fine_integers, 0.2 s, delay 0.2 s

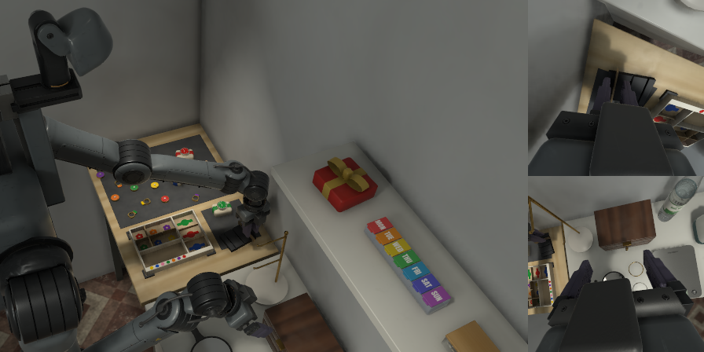R 441 -270 283, 59 0 -81, 0 -100 0, 94. L 634 97 45, 0 0 -100, -99 -16 0, 22. Base. Camera 86 -762 1382, 38 57 -73, 88 -46 10
44077,-26963,28275,-29875,-18,-9663,9400,63425,9744,4489,-23958,20318,-6,2204,0,0,0

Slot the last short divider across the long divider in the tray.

44085,-26985,28286,-29877,-21,-9663,9400,63497,9721,2583,-23947,20312,-31,4,-2,23,2
